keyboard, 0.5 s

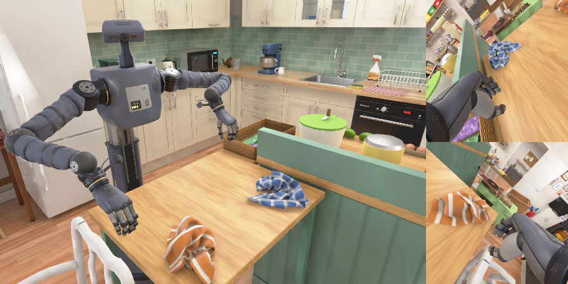R -264 556 675, 15 98 -10, 81 -18 -56, 29, tips 15 25 124, 21 69 125, 4 69 125, -12 69 122, -28 71 109. L 53 529 1277, 0 100 0, -73 0 69, 31, tips 15 -24 125, 21 -69 126, 4 -70 125, -12 -70 122, -27 -72 109. Base. Camera 679, -1 40 92, 100 2 0

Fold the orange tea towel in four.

R> x1 L> a40 f19 s96 q2 x1
